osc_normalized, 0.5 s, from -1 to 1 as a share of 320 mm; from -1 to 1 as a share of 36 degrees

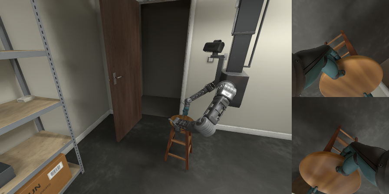R 377 -80 589, -1 97 -26, 0 -26 -97, 22, tips 16 31 123, 22 69 126, 3 69 126, -13 70 122. L 375 137 583, 2 -96 -27, 1 -27 96, 23, tips 15 -29 124, 21 -67 125, 5 -67 126, -12 -68 122. Base. Camera 138 1288 1397, 44 -81 -38, -88 -48 -1

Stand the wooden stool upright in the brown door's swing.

[0.000, 0.000, 0.000, 0.000, 0.000, 0.000, 0.84, 0.000, 0.000, 0.000, 0.000, 0.000, 0.000, 0.000, 0.000, 0.000, 0.000, 0.000, 0.000, 0.000, 0.000, 0.000, 0.000, 0.000, 0.000, 0.84, 0.000, 0.000, 0.000, 0.000, 0.000, 0.000, 0.000, 0.000, 0.000, 0.000, 0.000, 0.000, 0.216, 0.050, -0.118]
